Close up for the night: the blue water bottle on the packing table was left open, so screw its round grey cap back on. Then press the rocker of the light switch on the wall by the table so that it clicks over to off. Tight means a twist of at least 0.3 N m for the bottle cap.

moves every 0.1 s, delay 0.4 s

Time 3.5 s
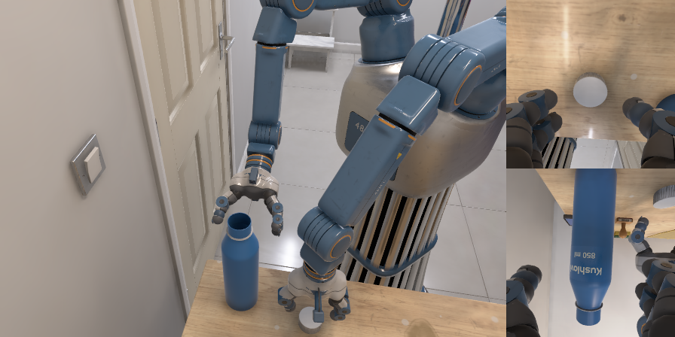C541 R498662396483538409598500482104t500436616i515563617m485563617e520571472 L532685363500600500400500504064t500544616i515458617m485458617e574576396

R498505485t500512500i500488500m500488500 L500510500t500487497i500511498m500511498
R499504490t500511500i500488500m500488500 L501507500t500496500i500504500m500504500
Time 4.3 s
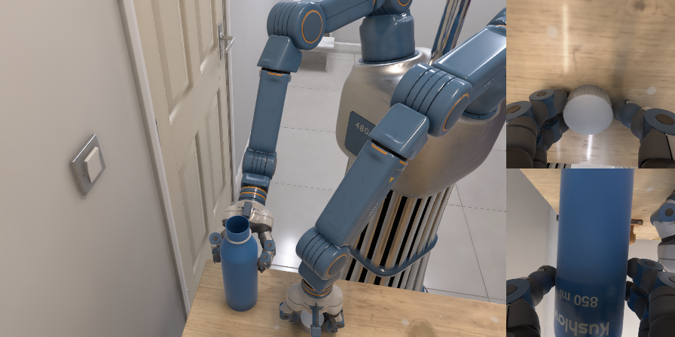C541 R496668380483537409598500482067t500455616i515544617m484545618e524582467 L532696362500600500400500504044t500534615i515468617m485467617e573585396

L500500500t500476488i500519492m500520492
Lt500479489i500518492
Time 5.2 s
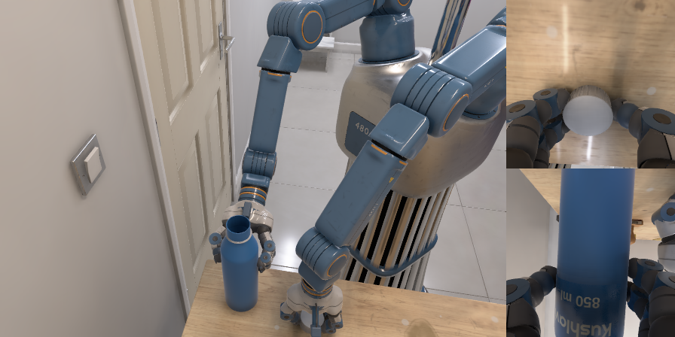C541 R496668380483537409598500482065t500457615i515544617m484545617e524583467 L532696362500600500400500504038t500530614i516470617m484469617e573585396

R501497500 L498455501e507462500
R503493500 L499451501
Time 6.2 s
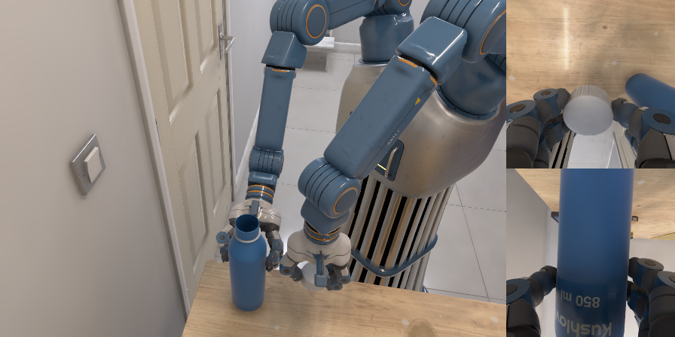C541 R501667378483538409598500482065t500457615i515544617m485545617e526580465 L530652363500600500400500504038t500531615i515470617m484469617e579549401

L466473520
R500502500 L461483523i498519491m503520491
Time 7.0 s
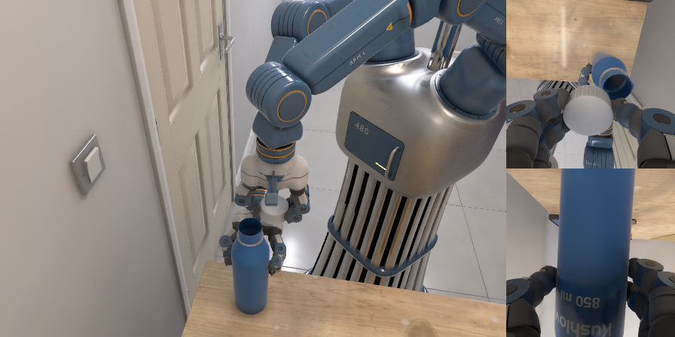C541 R501668378483537409598500482065t500457615i515544617m484545617e526581465 L507625377500600500400500504038t500531615i515471617m484469617e570548413

hold
hold
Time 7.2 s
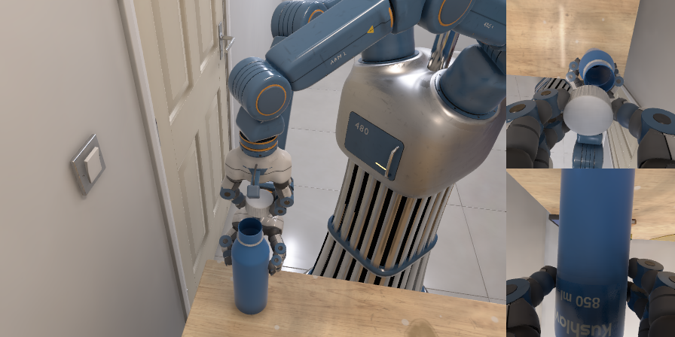C541 R501668378483537409598500482065t500457615i515544617m484545617e526581465 L502626380500600500400500504038t500531615i515471617m484469617e568551414

hold
L500504499497500500500
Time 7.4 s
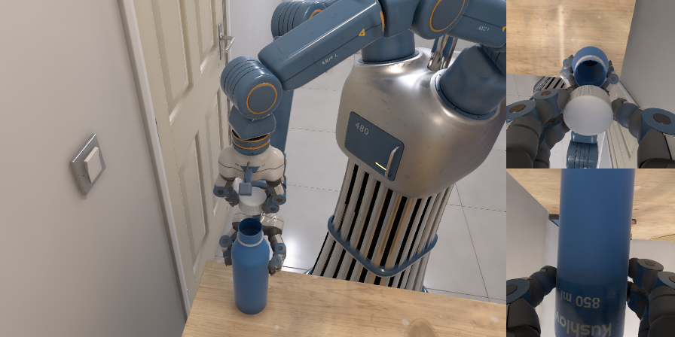C541 R501668378483537409598500482065t500457615i515544617m484545617e526581465 L501626381500600500400500504038t500531615i515471617m484469617e567552414

L499508497495500500500
L499511495494500501500
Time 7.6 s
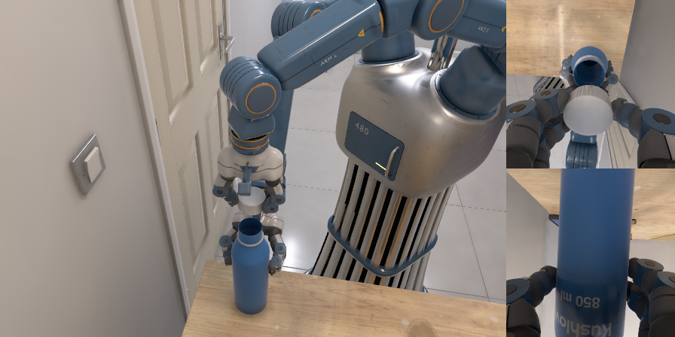C541 R501668378483537409598500482065t500457615i515544617m484545617e526581465 L501626380500600500400500504038t500531615i515471617m484469617e567552414

L500513493493500501500
L500511491493500500500e498503501
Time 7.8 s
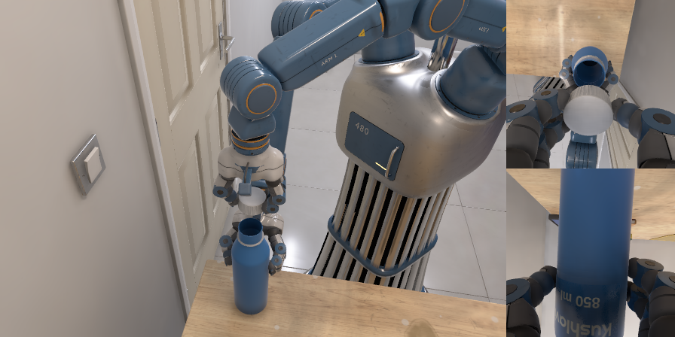C541 R501668378483537409598500482065t500457615i515544617m484545617e526581465 L501626380500600499400500504038t500531615i515471617m484469617e567552415

L500508490495500500500
L500504491497500500500m504520491
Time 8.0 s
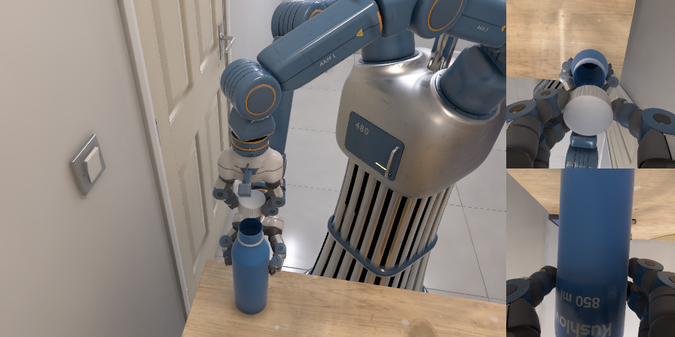C541 R501668378483537409598500482065t500457615i515544617m484545617e526581465 L500628379500600495400500504038t500531615i515471617m484469617e567552416

L500501493500500500500
L500501495504500500500
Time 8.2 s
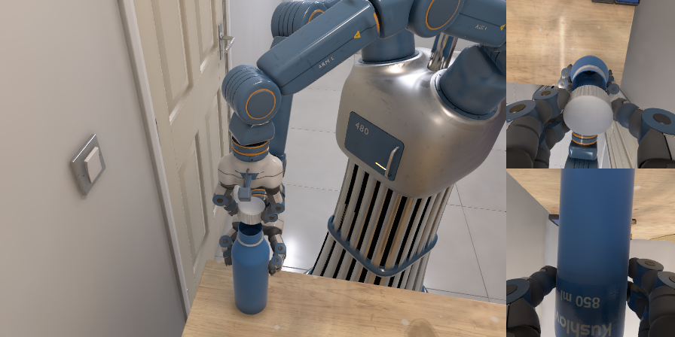C541 R501668378483537409598500482065t500457615i515544617m484545617e526581465 L500631378499599490400500504038t500531615i515471617m484469617e566552416

L500502497508500500500
L500504498509500500500
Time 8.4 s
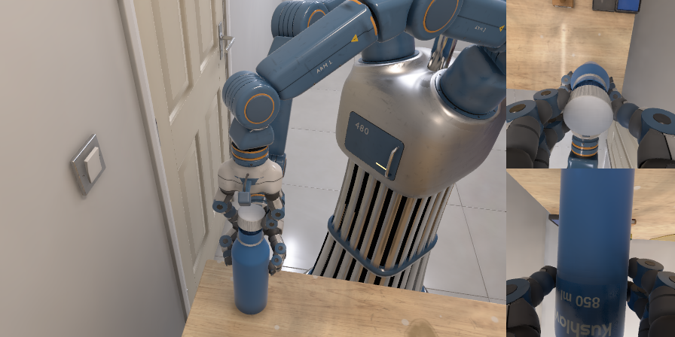C541 R501668378483537409598500482065t500457615i515544617m484545617e526581465 L500633376500599486400500504038t500531615i515471617m484469617e566553416

L500504499508500500500
hold
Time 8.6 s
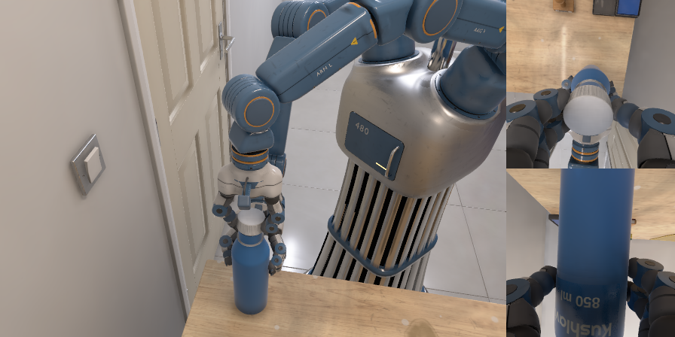C541 R501668378483537409598500482065t500457615i515544617m484545617e526582464 L500633374500599488400500504038t500531615i515471617m484469617e566555414

L500500500
hold
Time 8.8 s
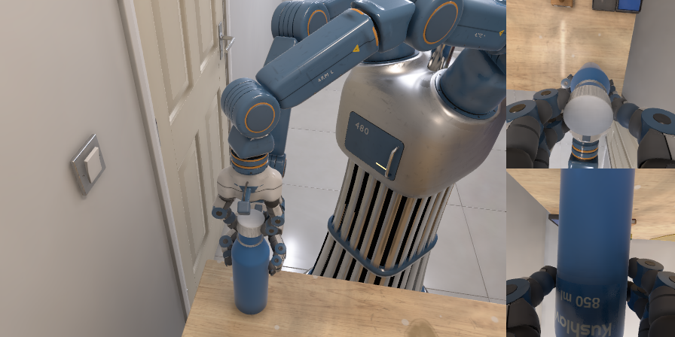C541 R501668378483537409598500482065t500457615i515544617m484545617e526581464 L500633374500600494400500504038t500531615i515471617m484469617e566559411

hold
L500502500
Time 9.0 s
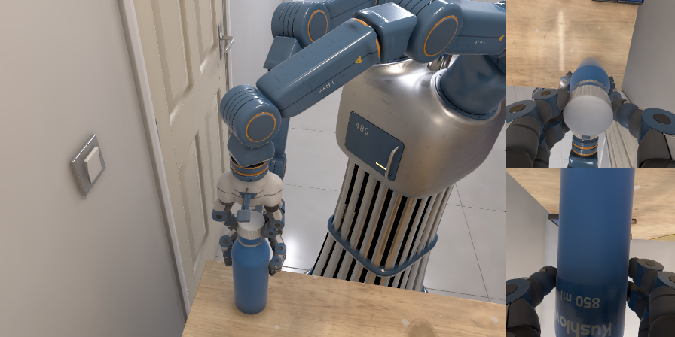C541 R501668378483537409598500482065t500457615i515544617m484545617e526581464 L500634374500600499400500504038t500531615i515471617m484469617e566561410

L500506501
L501508502
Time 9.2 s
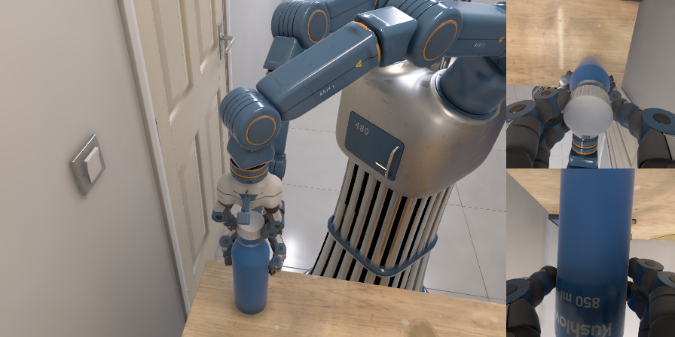C541 R501668378483537409598500482065t500457615i515544617m484545617e526581464 L500634374500600500400500504038t500531615i515471617m484469617e566561410

L501508501
L500505500500507500500
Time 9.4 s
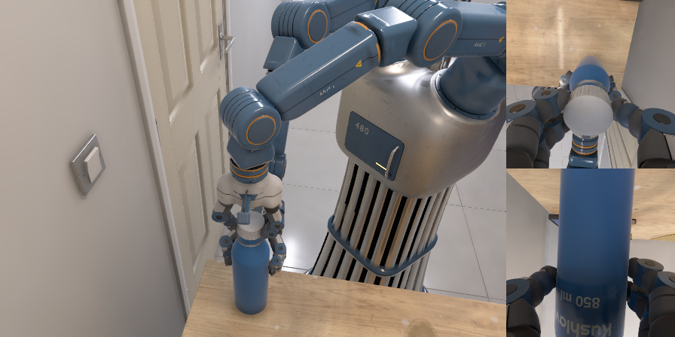C541 R501668378483537409598500482065t500457615i515544617m484545617e526581464 L500635374500600499400500504038t500531615i515471617m484469617e566561410

L500502500500520499500
L499502500500533500500
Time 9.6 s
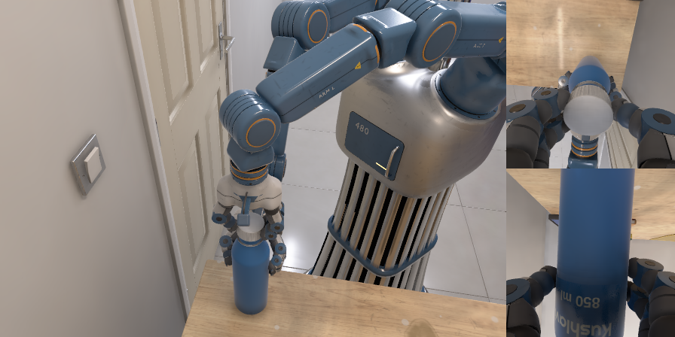C541 R501668378483537409598500482065t500457615i515544617m484545617e526581465 L500637374500600499400500504038t500531615i515471617m484469617e566562410

L499502500500542500500
L500502500500546500500
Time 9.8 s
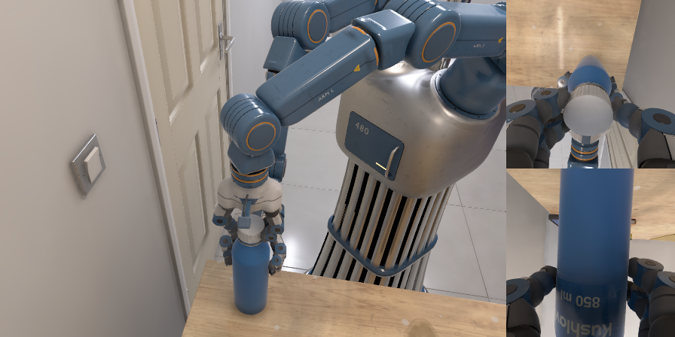C541 R501668378483537409598500482065t500457615i515544617m485545617e526582464 L500638374500600499400500508038t500531615i516471617m484470617e566562410

L500503500500548500500i497518492m505519492
L500503500500548500500
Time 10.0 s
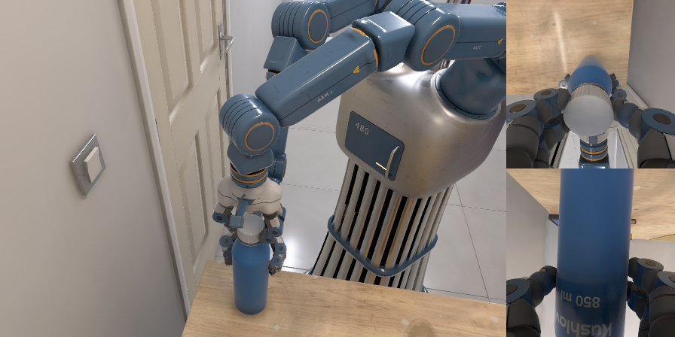C541 R501668378483537409598500481065t500457615i515544617m484545617e526582464 L500638374500600499405500532038t500531615i516471617m484470617e566563410

L501503500500548499500
L501503501500548499500
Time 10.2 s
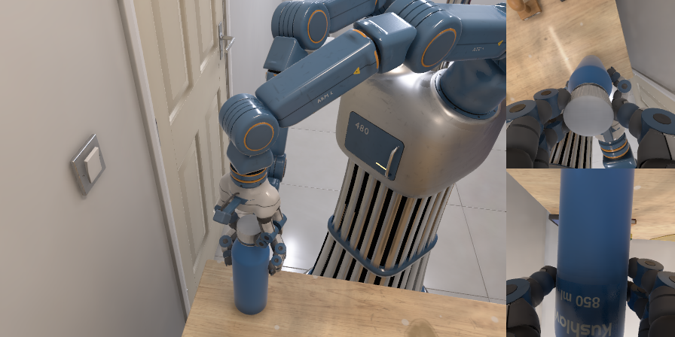C541 R501668378483537409598500481065t500457615i515544617m484545617e526582464 L500638374500600499422500562038t500531615i515471617m484470617e566563409

L501503500500548500500
L501503500500548500500
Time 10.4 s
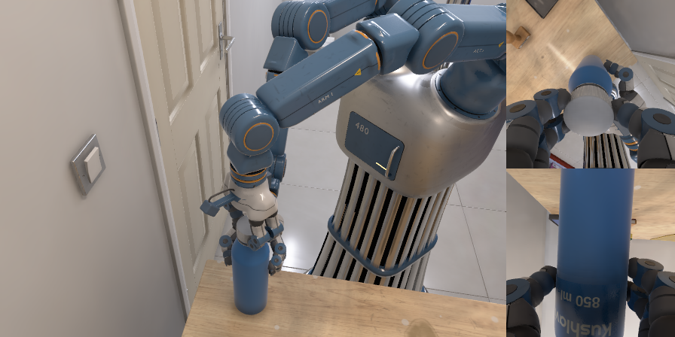C541 R501668378483537409598500481065t500457615i515544617m484545617e526582464 L500638375500600500449500586038t500531615i515471617m484470617e567563408

L501503500500548500500
L501503500500548499500
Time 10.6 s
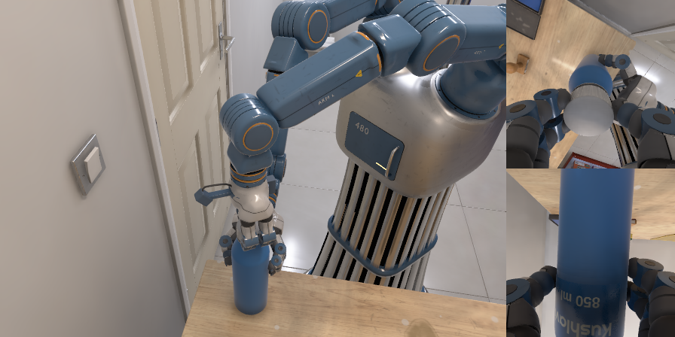C541 R501668378483537409598500481065t500457615i515544617m484545617e526582464 L500638375500600500483500599038t500531615i515471617m484470617e567563407

L501503500500548499500
L501503500500548500500
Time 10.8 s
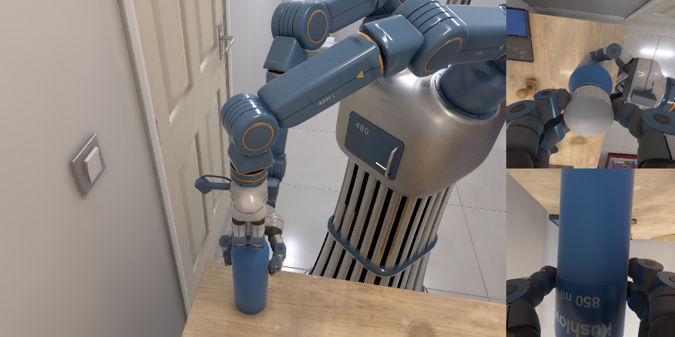C541 R501668378483537409598500481065t500457615i515544617m484545617e526582464 L500638375500600500519500598038t500531615i515471617m484470617e568563406

L501504499500548500500
Rt500525492m503476494 L501503499500548500500
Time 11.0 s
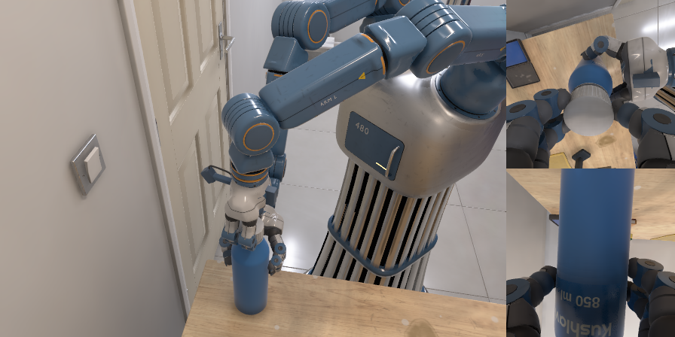C541 R501668378483537409598500481065t500457615i515544617m484545617e526582465 L500638375500600500553500585038t500531615i515471617m484470617e569564405

L501503499500548500500
L501503499500548500500
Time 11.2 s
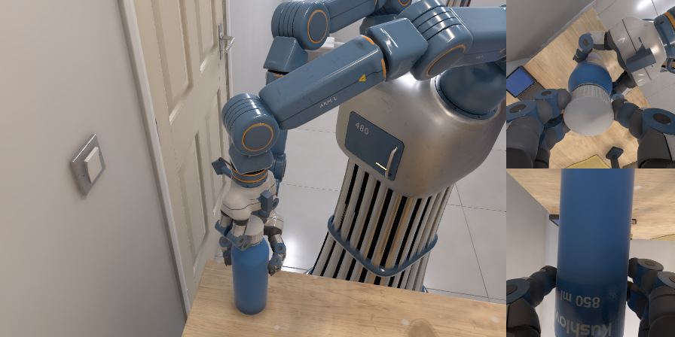C541 R501668378483537409598500481065t500457615i515544617m484545617e526582465 L500638375500600500580500561038t500531615i515471617m484470617e569564404

L501503499500548499500i496518492m506519492
L501504499499548499500
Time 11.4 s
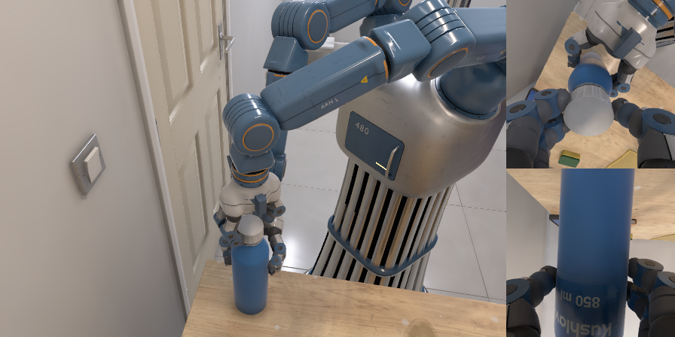C541 R501668378483537409598500481065t500457615i515544617m484545617e526582465 L501638375500600500596500528038t500531615i515471617m484470617e570564403

L501503499499548500500
L501503499500549499500
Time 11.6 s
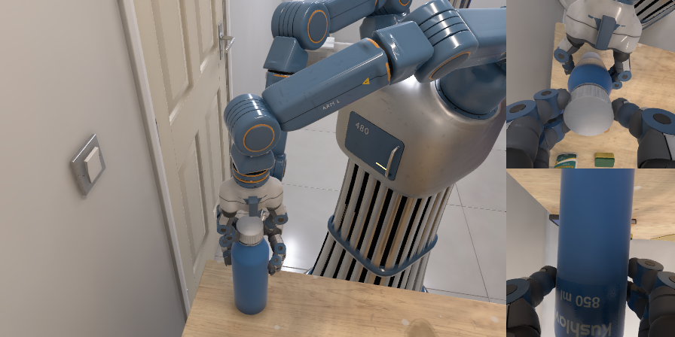C541 R501668378483537409598500481065t500457615i515544617m484545617e526582465 L501638375499600500600501492038t500531615i515471617m484470617e571564402

L501503498500549499500
L500503498500548499500
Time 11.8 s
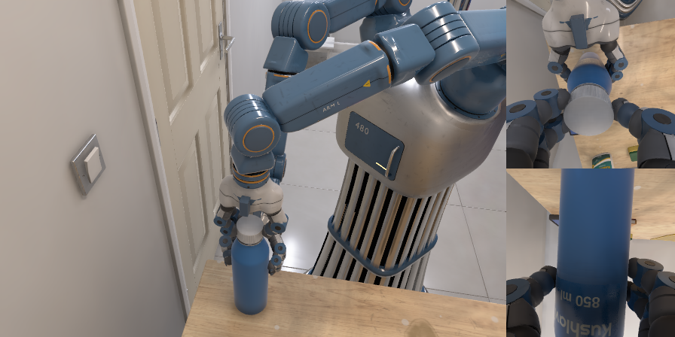C541 R501668378483537409598500481065t500457615i515544617m484545617e526582465 L501638375500600500590500457038t500531615i515471616m484470617e571565402

L500504499499546499500
L500504499499544500500
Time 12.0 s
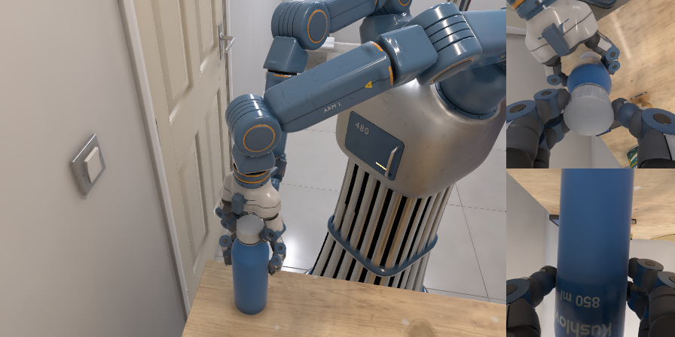C541 R501668378483537409598500481065t500457615i515544617m484545617e526582465 L501638375499600500569500428038t500531615i515471616m484470617e572565401

L501503499499542500500
L500503498499542499500i499519492m509518492
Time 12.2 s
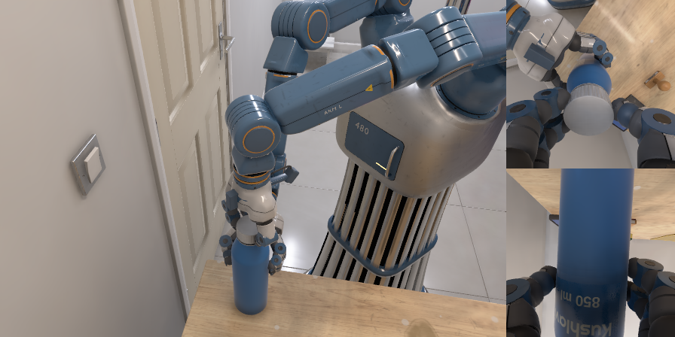C541 R501668378483537409598500481065t500457615i515544617m484545617e526582465 L501638375500600501539501408038t500531615i515471616m484470617e572566400

L499503498499537499500
R500500500500500500500 L500500500500491500500
